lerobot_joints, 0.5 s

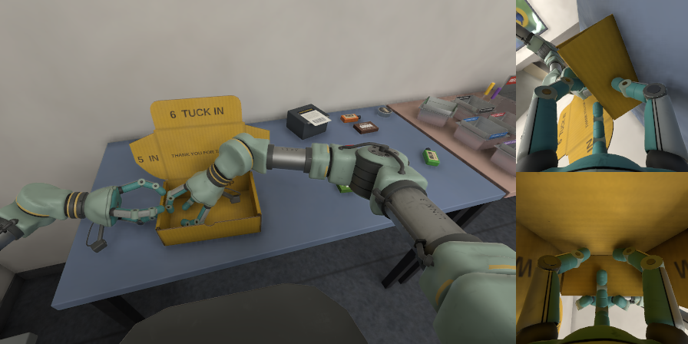R joints 74 19 -85 90 -102 56 79, 510 109 28, 1 70 -72, -87 37 34, 38, tips 0 -29 148, 23 13 147, -21 12 147. L joints 51 50 -59 83 -60 74 73, 509 155 61, 0 -96 -27, 0 27 -96, 48, tips 0 25 145, 27 -24 147, -26 -23 146. Torso joints 259. Base. Camera 105 -15 520, 72 -14 -68, -19 -98 0
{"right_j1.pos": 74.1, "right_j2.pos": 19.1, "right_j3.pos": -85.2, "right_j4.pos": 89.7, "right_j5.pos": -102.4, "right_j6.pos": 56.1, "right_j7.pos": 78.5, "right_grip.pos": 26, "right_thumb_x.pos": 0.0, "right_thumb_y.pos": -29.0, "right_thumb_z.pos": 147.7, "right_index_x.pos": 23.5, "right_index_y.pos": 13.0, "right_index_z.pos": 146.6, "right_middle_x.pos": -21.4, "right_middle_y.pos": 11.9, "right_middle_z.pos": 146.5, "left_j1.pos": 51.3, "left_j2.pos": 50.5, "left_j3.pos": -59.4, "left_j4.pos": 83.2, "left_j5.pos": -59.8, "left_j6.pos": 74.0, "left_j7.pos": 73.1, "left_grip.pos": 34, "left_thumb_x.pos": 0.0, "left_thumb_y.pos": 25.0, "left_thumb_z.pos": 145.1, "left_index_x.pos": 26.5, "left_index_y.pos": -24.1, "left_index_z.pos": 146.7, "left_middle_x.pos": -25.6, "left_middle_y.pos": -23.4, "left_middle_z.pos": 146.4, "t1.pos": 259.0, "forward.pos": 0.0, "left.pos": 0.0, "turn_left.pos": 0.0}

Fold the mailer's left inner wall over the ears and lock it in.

{"right_j1.pos": 73.7, "right_j2.pos": 18.5, "right_j3.pos": -85.4, "right_j4.pos": 88.6, "right_j5.pos": -101.8, "right_j6.pos": 56.2, "right_j7.pos": 77.7, "right_grip.pos": 30, "right_thumb_x.pos": 0.0, "right_thumb_y.pos": -27.7, "right_thumb_z.pos": 146.5, "right_index_x.pos": 24.0, "right_index_y.pos": 12.5, "right_index_z.pos": 146.6, "right_middle_x.pos": -29.8, "right_middle_y.pos": 17.0, "right_middle_z.pos": 148.2, "left_j1.pos": 50.4, "left_j2.pos": 49.1, "left_j3.pos": -60.4, "left_j4.pos": 81.4, "left_j5.pos": -60.7, "left_j6.pos": 73.9, "left_j7.pos": 71.8, "left_grip.pos": 28, "left_thumb_x.pos": 0.0, "left_thumb_y.pos": 34.2, "left_thumb_z.pos": 148.5, "left_index_x.pos": 24.3, "left_index_y.pos": -7.6, "left_index_z.pos": 145.5, "left_middle_x.pos": -24.3, "left_middle_y.pos": -10.2, "left_middle_z.pos": 146.2, "t1.pos": 258.4, "forward.pos": 0.0, "left.pos": 0.0, "turn_left.pos": 0.0}
